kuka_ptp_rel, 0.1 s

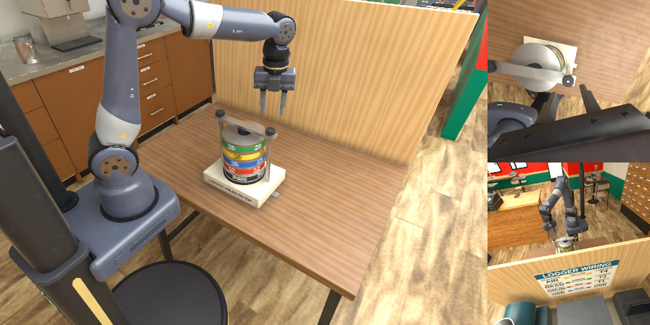R joints 32 26 75 0 80 120, 444 -240 337, -1 0 -100, 47 -88 0, 44. Torso joints 556. Base. Camera -225 -607 758, 63 45 -63, 57 -82 -1

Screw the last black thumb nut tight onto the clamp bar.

; hold
